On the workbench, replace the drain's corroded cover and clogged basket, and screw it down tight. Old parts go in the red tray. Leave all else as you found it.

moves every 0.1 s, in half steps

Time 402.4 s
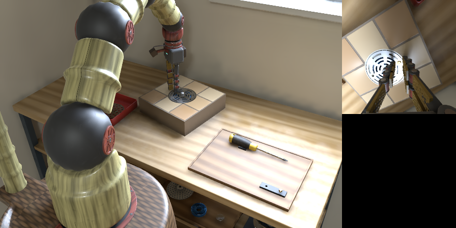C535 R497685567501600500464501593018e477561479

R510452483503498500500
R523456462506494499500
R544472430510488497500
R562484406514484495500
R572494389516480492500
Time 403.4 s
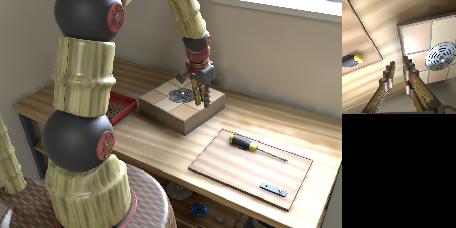C535 R525678524512597523435490575018e487530449

R574498386497470483500
R573498385492468484500
R574496386488468486500
R574498386488468486500
R574498386488468486500
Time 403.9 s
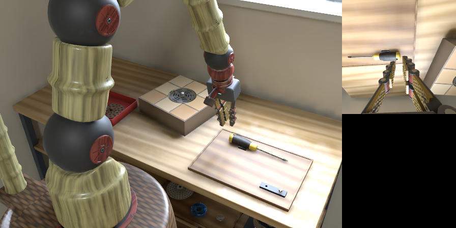C535 R542678498517596522417502556018e495524435

R573498385487470488500
R574496383483470493500
R574498383481470499500
R576500384479470505500
R573502385478472509500
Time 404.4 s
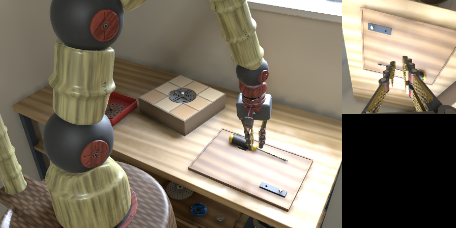C535 R562679465514598513404510528018e506522422

R572508386479474512500
R569522389479476515500
R558542408482480514500
R542558434487486510500
R521564461492490507500
